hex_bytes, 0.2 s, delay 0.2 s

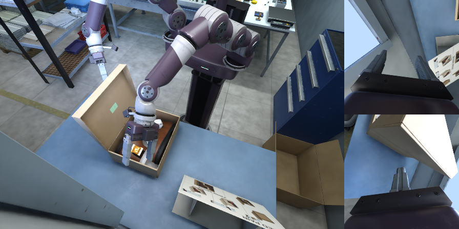R -322 596 665, 21 79 -57, 27 -61 -74, 0. L -93 536 213, -16 73 -67, 76 52 38, 78. Base. Camera 1727, 3 80 59, 100 -4 0

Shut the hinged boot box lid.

86D853815800800800FEC8008008008008008002B0800800800
